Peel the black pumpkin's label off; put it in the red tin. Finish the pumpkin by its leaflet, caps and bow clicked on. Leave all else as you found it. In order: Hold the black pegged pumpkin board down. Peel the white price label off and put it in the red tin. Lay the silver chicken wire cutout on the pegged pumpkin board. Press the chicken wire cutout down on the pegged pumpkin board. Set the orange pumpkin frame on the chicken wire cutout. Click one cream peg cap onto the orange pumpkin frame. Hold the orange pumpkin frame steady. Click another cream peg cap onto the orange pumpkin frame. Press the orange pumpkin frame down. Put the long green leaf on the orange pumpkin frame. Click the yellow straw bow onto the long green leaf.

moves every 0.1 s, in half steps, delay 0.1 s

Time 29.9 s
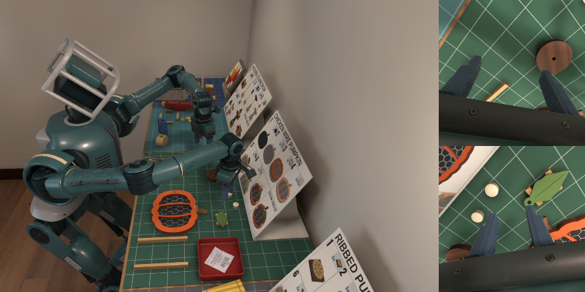C533 R515695472499600500460500409038e452645433 L489688536500600500559500420081e458638604

R528506522
hold
hold
hold
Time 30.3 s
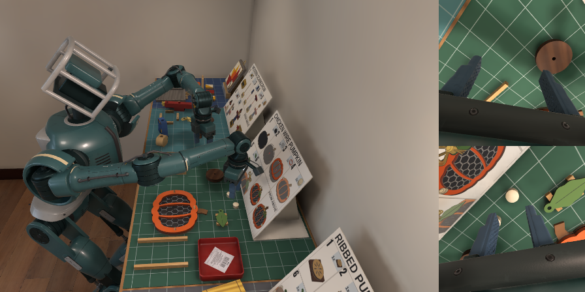C533 R522697477499600500460500408038e455649447 L489688536500600500559500420081e458638604

R503514497
R507530494501500498500
R510542491501502498500
R510544491
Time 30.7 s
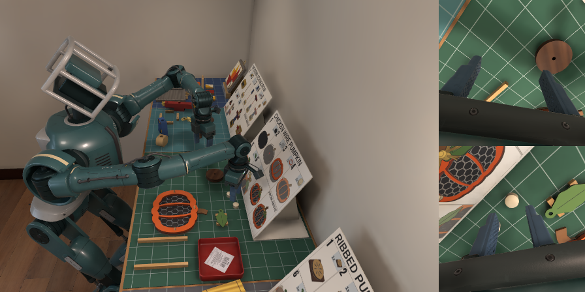C533 R523701476500600500459500409038e455650446 L489688536500600500559500420081e458638604

R507542494
R503534497
R503524499
R503516499
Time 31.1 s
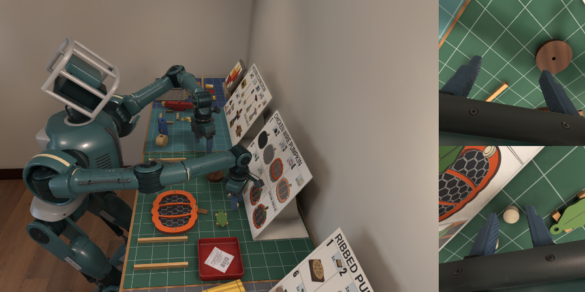C533 R524709475501600500459501409038e455654445 L489688536500600500559500420081e458638604

R500508500
hold
hold
R500500500500502500462
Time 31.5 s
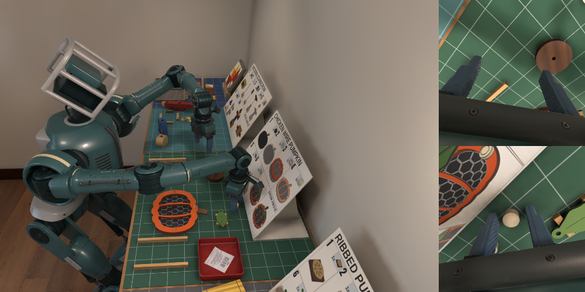C533 R524710475501600500459501409038e456656445 L489688536500600500559500420081e458638604

hold
hold
hold
hold
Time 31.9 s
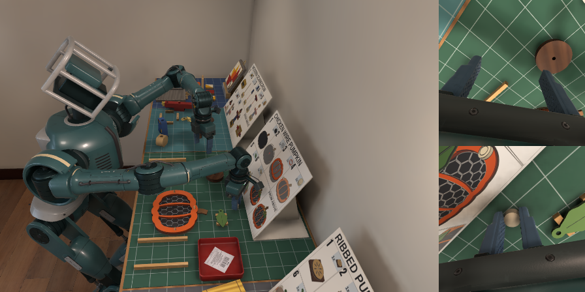C533 R524710475501600500458500409021e456656445 L489688536500600500559500420081e458638604

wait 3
R500478500
R497456497
R482444486
R461446472
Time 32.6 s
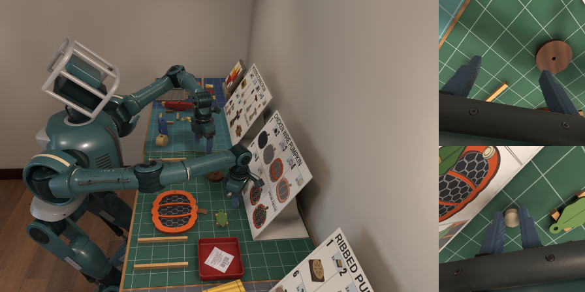C533 R524706475501600500458501409020e455653445 L489688536500600500559500420081e458638604

R438460454e475452394
R419476443
R409490437
R406496433
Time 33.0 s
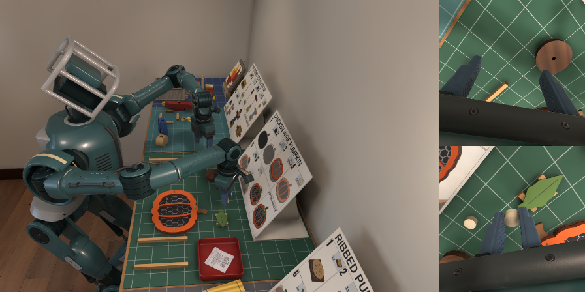C533 R512697467502600500458501409020e450644424 L489688536500600500559500420081e458638604

R404498433
R406498433
R406502433499500504500
R405508435e428500420
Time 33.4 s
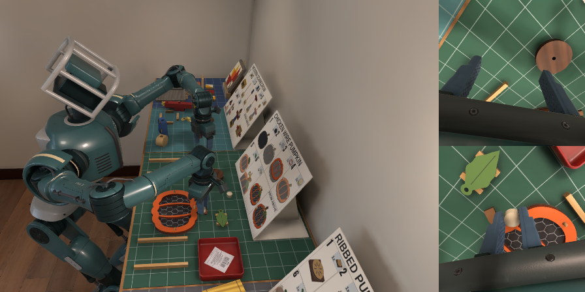C533 R492697453502600500458501409020e437642402 L489688536500600500559500420081e458638604

R417510442e435502436
R436510456
R461508472
L500500500
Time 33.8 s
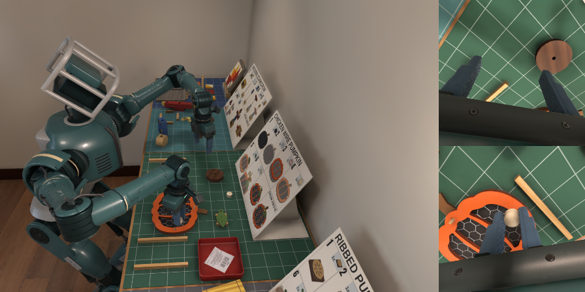C533 R475698442501600500458500409020e423642388 L489688536500600500559500420081e458638604

hold
hold
R501508503502500501500
R500516504
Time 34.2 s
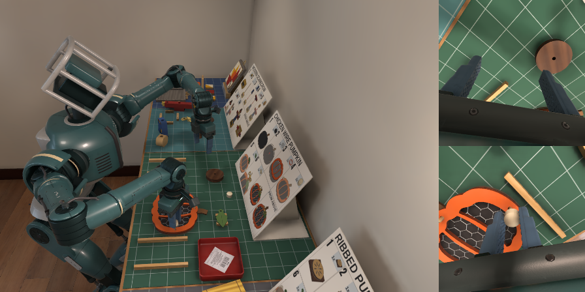C533 R473699441500600500458500409020e422643387 L489688536500600500559500420081e458638604

R502522507
R502522507
R501522503
R500522500
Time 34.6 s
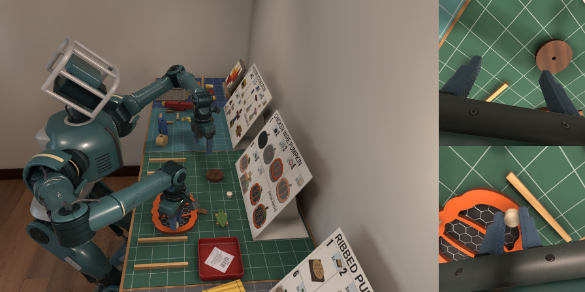C533 R473703442500600500458500409020e423645387 L489688536500600500559500420081e458638604

R500524500
R500526500
R500524500
R500526500
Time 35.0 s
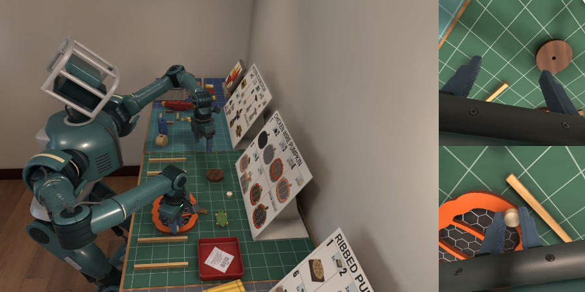C533 R473706442500600500458500409020e423646387 L489687536500600500559500420081e458638604

R500518500501500503500
R500506500
R500496500
R500490500
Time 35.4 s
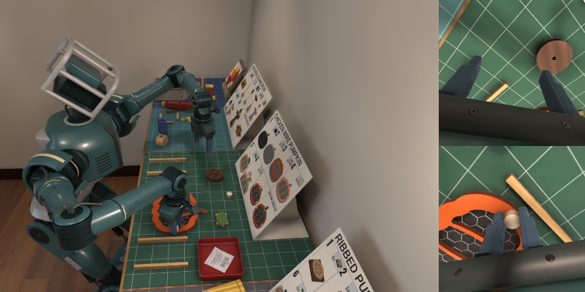C533 R473707442500600501458501409020e423647387 L489688536500600500559500420081e458638604

R500488500
hold
hold
hold
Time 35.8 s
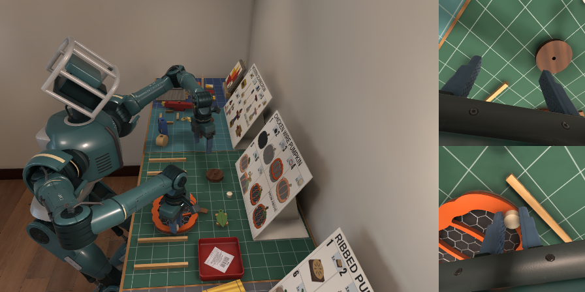C533 R473706442500600500458500409020e423646387 L489688536500600500559500420081e458638604

R502500501
R502504501
R500508500
R497508501500500500510
R499504502500500500500
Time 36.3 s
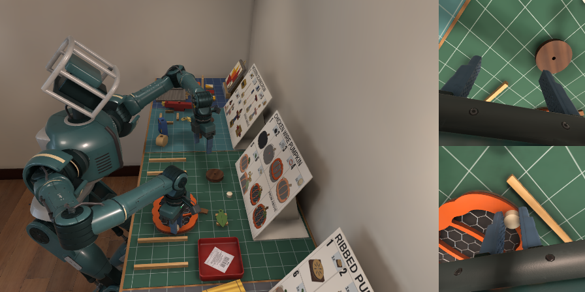C533 R473707442500600501458500409020e423647387 L489688536500600500559500420081e458638604

hold
hold
R500498500 L501500496500502500460
R498484499e496486500 L512500479500514500460
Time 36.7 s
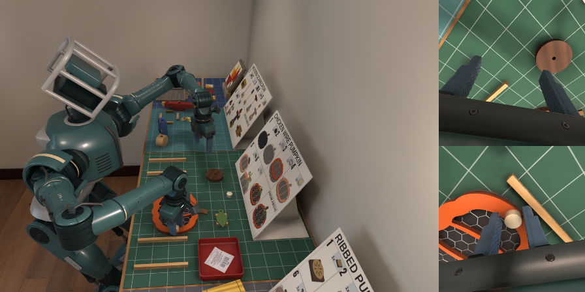C533 R473707442500600501458500409030e424647387 L489688536500600500559500420081e458638604

R499466497500504500500 L527500459500528500460
R499458497500514500500 L538504440500540500466
R500458496500526500500 L545508428500548500500
R500462494500538500500 L548512422500554500500
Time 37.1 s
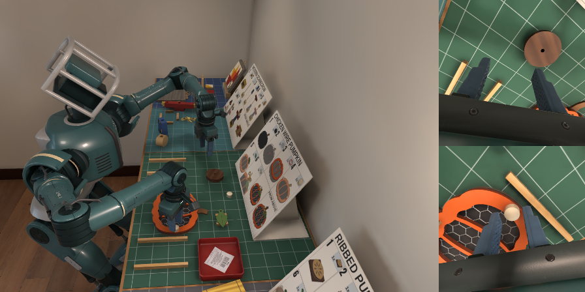C533 R473701442500600501454500411030e423644387 L494688529500600500544500410054e463637596

R497470492500548500500 L548514422500554500500
R497476492500552500500 L549518423500554500500
R497478492498554499500 L550518421500554500500
R497478492498554499500e489480500 L549520423500552500500
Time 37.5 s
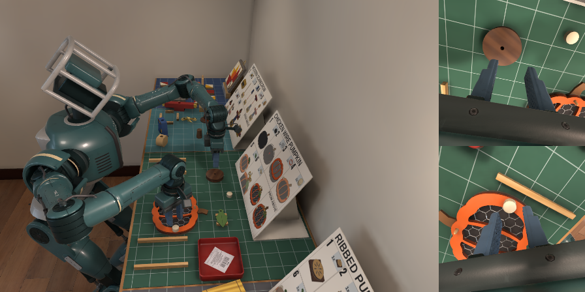C533 R472695440500600501428501430030e421641387 L504691512500600500506500400038e471640579

R497478492500554500500e490480503 L549524425501552498500
R497478492500552500500 L541524434501546498500
R497480492500550500500 L533522448500536500500
R497484492500544500500 L520512471498520499500
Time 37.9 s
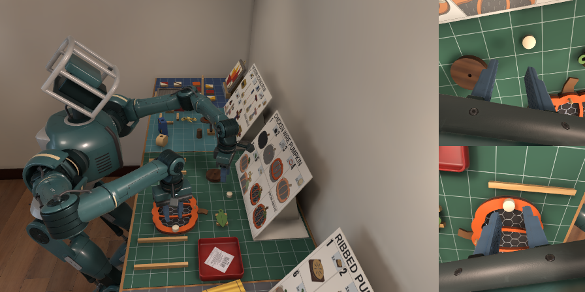C533 R472690439500600500407500463030e418637387 L513695496499600501470500405038e475645560

R498488495500536500500
R499494497500520500500
hold
R500500500
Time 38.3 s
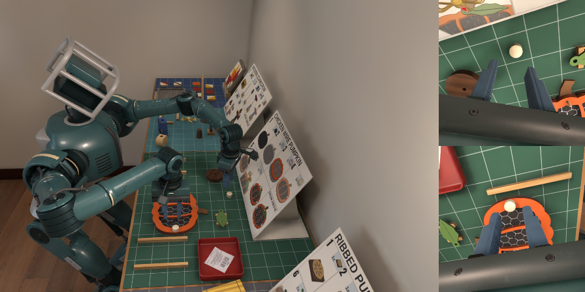C533 R471687438500600500401500488030e417636386 L516697492500600500461500408038e475646555

hold
hold
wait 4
L503514497
L507528492500502500500
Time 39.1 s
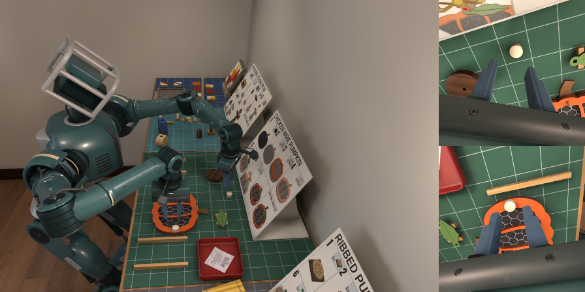C533 R471687438500600500401500488030e417636386 L516697492500600500462500408038e475646555

L510542491
L510546491500502500500
L507540494500502500500
L501532496
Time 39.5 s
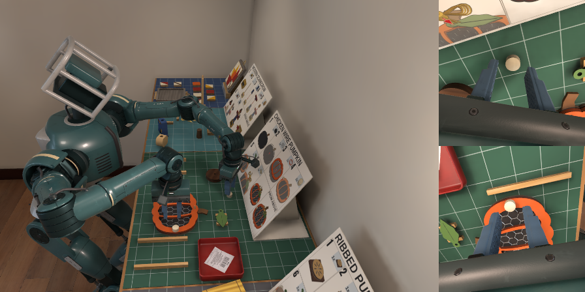C533 R471687438500600500401500488030e417636386 L518706490500600500460500408038e475650553

R497500501 L501524498
L501518498
R500500500
hold
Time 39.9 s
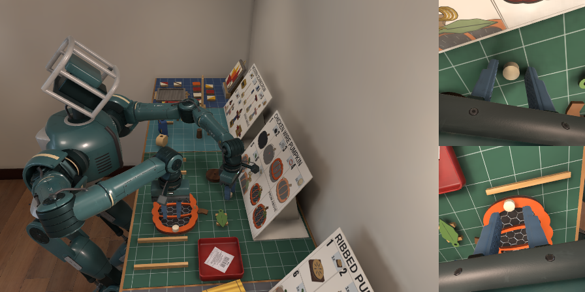C533 R471687438500600500401500488030e417636386 L518710490500600500460500408038e476653552

L500500500500500500462
hold
hold
hold
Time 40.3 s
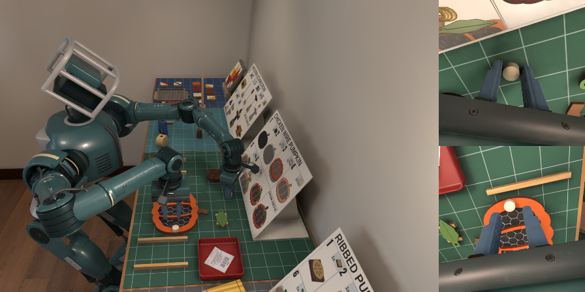C533 R471687438500600500401500488030e417636386 L518710490500600500460500408023e476653552

hold
hold
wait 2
R495498470 L499480502
R490496443 L497460501
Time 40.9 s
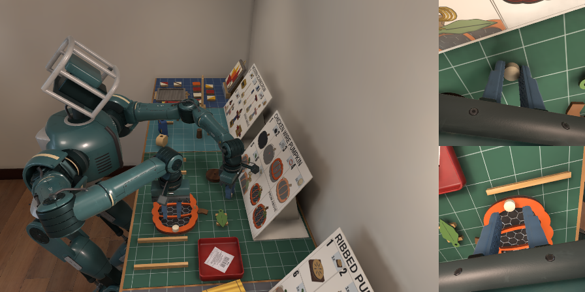C533 R471687437500600500401500488030e417636386 L518710490500600500460500408021e476653552

R487498428e456512470 L486448499
R489502434 L469448497
R493502458 L441460496e494464528
L419476494
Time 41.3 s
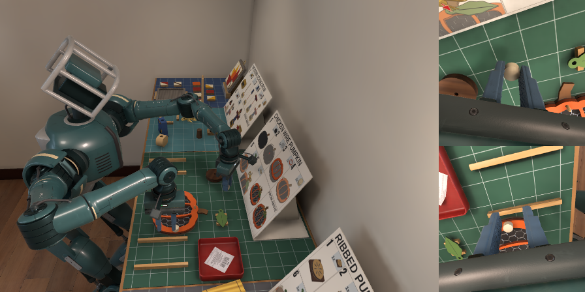C533 R468687424500600501401500488030e409639380 L513700490500600500460500408021e475648554

L405488495
L402494494
L402496494
L400498493
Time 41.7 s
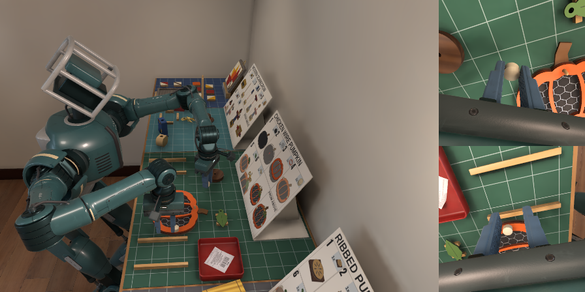C533 R468687423500600500401500488030e408640380 L493697489500600500460500408021e474643561

L400502491500500500500e495484509
L402506492e493480502
L417508493
L435508496
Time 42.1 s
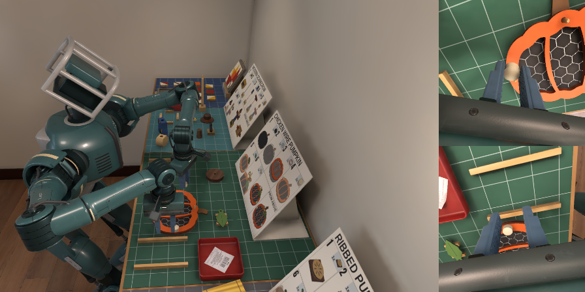C533 R468687423500600500401500488030e408640380 L473698488501600500460501408021e473639563

L462506498
hold
hold
hold
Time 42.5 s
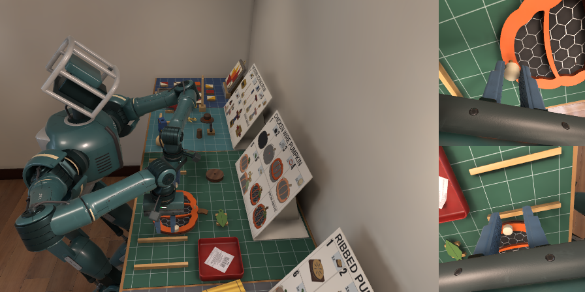C533 R468687423500600500401500488030e408640380 L466699488500600500460500408021e472638562

L498508499499502502500
L497516501
L497520503
L497522503497500501500
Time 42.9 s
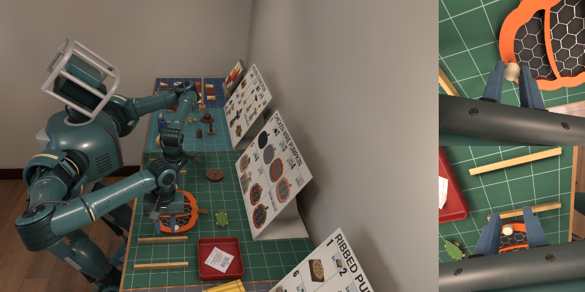C533 R468687423500600500401500488030e408640380 L466701488499600500459500409021e473639563

L499522502
L500522500500500500500
L500524500
L500524500
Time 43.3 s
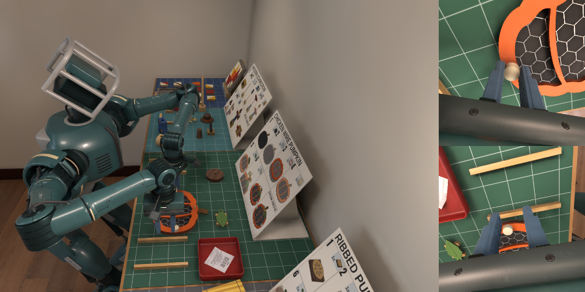C533 R468687423500600500401500488030e408640380 L465705489499600499459499409021e474642563

L500522500
L500524500
L500516500
L500502500
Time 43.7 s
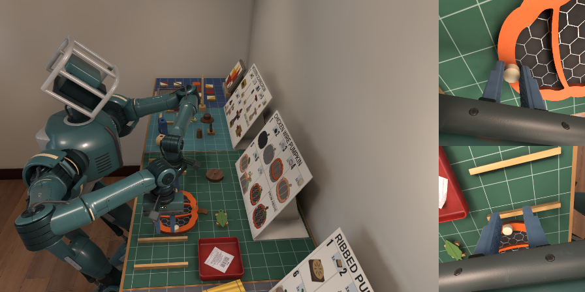C533 R468687423500600500401500488030e408640380 L465707489499600499459499409021e474643563

L500494500
L500488500
L500486500
L500492500
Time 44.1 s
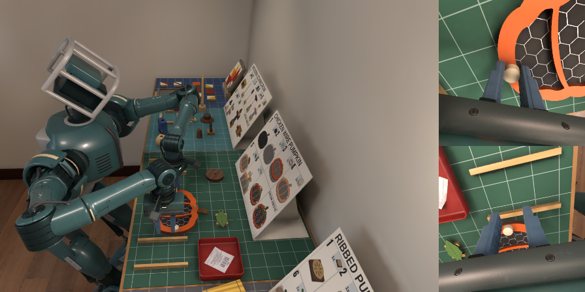C533 R468687423500600500401500488030e408640380 L465706489499600500459499409021e474643563

hold
hold
L500502500
L500506500498500499510
hold
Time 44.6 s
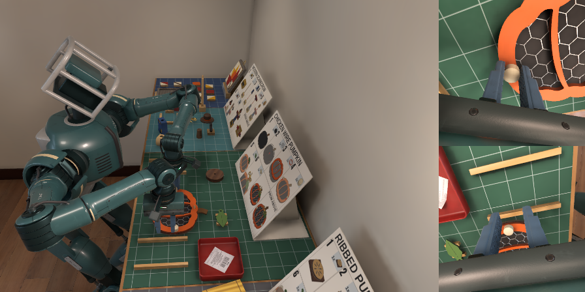C533 R468687423500600500401500488030e408640380 L465706489499600500459500409021e474643563

hold
hold
R503500503500502500524 L500498500
R521500519 L500482500
R541502538 L500466506
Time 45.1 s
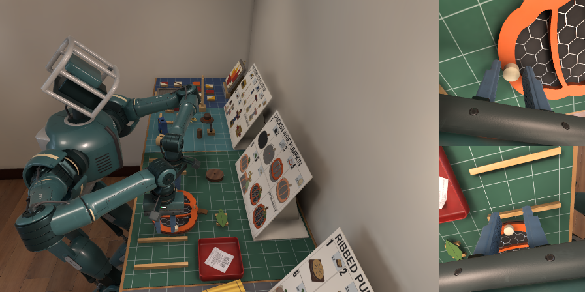C533 R468687423500600500401500489033e408640380 L465706489499600499459499409031e474643563

R560506556 L501454526e490474526
R571508566 L503452548e486474548
R576512570 L506458573e482482574
R576516570 L504468589e478494590
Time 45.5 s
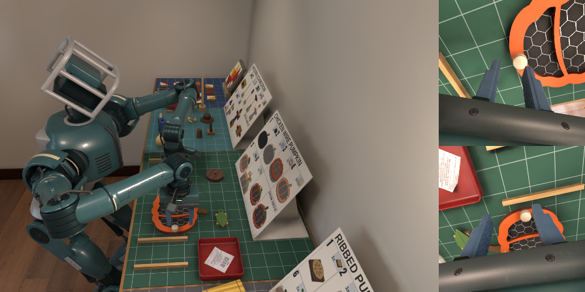C533 R480688433500600500401500489054e421637388 L466697494499600499459499409031e472638569

R576518570 L505474598e470498598
R576520570 L506478601
R576524570 L505482603
R575526568 L503484602501500503500
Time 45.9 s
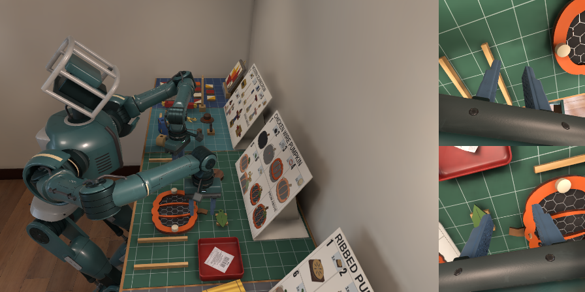C533 R496692448499600500401499489054e436637403 L467692514500600499459499409031e466638589

R564526557499498497500 L505484603
R549522545 L505484603
R527514524 L505488603e435520578
R510504508 L505492598
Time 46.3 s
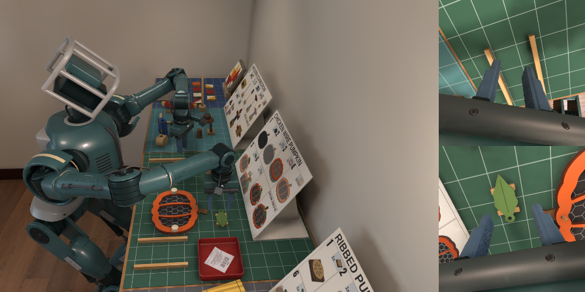C533 R509697460499600500401499488054e447642419 L468688535499600498459498409031e456643609

L503496587
L504500568
L504502538
L501500513
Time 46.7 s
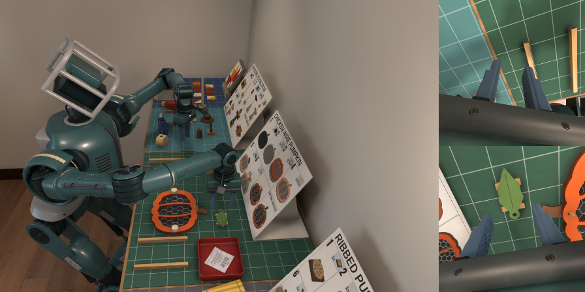C533 R511698461500600500401500488054e448642421 L469687553499600498459498409031e443649622

L500500500502498501500
L500500500
hold
R501502498
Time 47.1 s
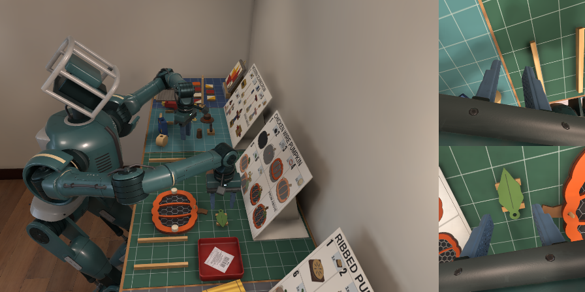C533 R511698461500600500401500488054e448642421 L470687555499600499460499408031e443649623

R502516494502502501500
R502532490
R501542487502502501500
R500544489502502501500
